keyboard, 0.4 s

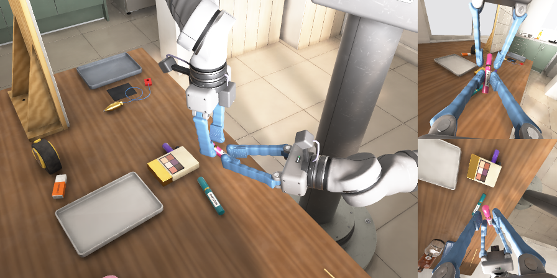R 7 548 570, 4 100 2, 41 -4 91, 27. L 45 575 556, -90 18 40, 40 -2 92, 13. Camera 682, 0 69 73, 100 0 0

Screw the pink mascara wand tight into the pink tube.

R> a3 w2 k4 l8 L> x13
